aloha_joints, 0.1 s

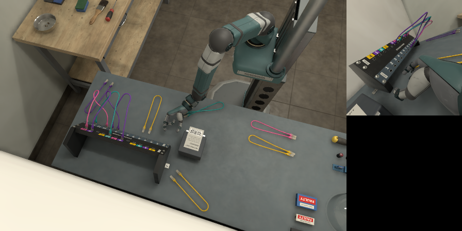R joints -58 60 109 -63 77, 367 563 893, -11 93 -35, 99 12 0, 30, tips 17 17 123, 16 81 127, 7 44 70. Torso joints 674. Base. Camera 180 933 2090, 16 -35 -93, -95 -29 -5
[-1.015, 1.045, 1.910, -1.098, 1.351, 0.31, 0.017, 0.017, 0.123, 0.016, 0.081, 0.127, 0.007, 0.044, 0.070, 0.674, 0.000, 0.000, 0.000]

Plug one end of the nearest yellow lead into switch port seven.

[-1.014, 1.045, 1.910, -1.098, 1.351, 0.72, 0.015, -0.010, 0.123, 0.016, 0.103, 0.125, 0.007, 0.044, 0.074, 0.674, 0.000, 0.000, 0.001]
